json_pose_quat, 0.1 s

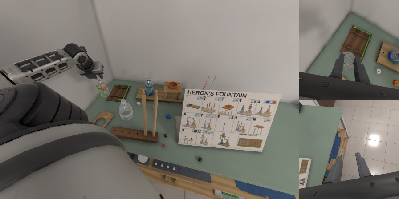R 338 -446 403, 47 -33 -82, -57 -82 0, 31. L 269 646 246, 36 44 -82, 78 -63 0, 23. Base. Head 45 43. Camera 98 58 573, 51 51 -69, 71 -71 0
{"right": {"position": [0.338, -0.446, 0.403], "rotation": [0.090, 0.910, -0.286, 0.287], "gripper": 0.031}, "left": {"position": [0.269, 0.646, 0.246], "rotation": [0.129, -0.862, -0.409, -0.271], "gripper": 0.023}, "base": [0.000, 0.000, 0.000], "head": [0.785, 0.758]}

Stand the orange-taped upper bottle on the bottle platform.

{"left": {"position": [0.311, 0.620, 0.268], "rotation": [0.129, -0.861, -0.411, -0.271], "gripper": 0.022}, "head": [0.783, 0.758]}
